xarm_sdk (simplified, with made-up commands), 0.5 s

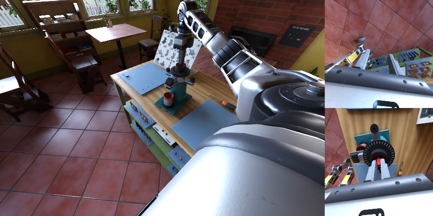R 492 -543 1053, 0 0 -100, 20 -98 0, 11. L 359 240 1003, 0 0 -100, 87 -50 -1, 52. Base. Head -42 47. Camera 99 -53 1343, 51 -46 -73, -67 -74 0
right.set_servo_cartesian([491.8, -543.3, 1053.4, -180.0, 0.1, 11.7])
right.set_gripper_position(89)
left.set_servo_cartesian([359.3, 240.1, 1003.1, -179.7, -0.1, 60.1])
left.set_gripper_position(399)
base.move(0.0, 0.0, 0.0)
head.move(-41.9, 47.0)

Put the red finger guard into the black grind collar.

right.set_servo_cartesian([491.7, -543.2, 1036.4, -180.0, 0.1, 11.7])
right.set_gripper_position(205)
left.set_servo_cartesian([359.4, 240.0, 1003.1, -179.7, -0.1, 60.1])
